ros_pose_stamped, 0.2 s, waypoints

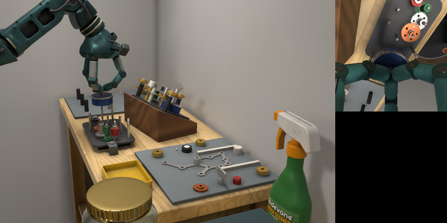R 352 -139 113, 0 0 -100, -75 66 0, 6, tips 0 -11 136, 9 5 136, -11 6 137. Base. Camera -384 -744 379, 83 46 -32, 49 -87 1
pose: {position: {x: 0.3519, y: -0.1393, z: 0.1129}, orientation: {x: 0.412, y: -0.911, z: -0.001, w: 0.001}}
gripper: {position: 0.0061}
thumb: {thumb_x: 0.0000, thumb_y: -0.0113, thumb_z: 0.1364}
index: {index_x: 0.0090, index_y: 0.0052, index_z: 0.1364}
middle: {middle_x: -0.0107, middle_y: 0.0062, middle_z: 0.1371}
base: {forward: 0.0000, left: 0.0000, turn_left: 0.000}

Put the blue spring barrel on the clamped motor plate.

pose: {position: {x: 0.3512, y: -0.1384, z: 0.1104}, orientation: {x: 0.412, y: -0.911, z: 0.000, w: 0.001}}
gripper: {position: 0.0000}
thumb: {thumb_x: 0.0000, thumb_y: -0.0053, thumb_z: 0.1322}
index: {index_x: 0.0010, index_y: 0.0002, index_z: 0.1301}
middle: {middle_x: -0.0008, middle_y: 0.0003, middle_z: 0.1298}
base: {forward: -0.0001, left: 0.0000, turn_left: 0.000}
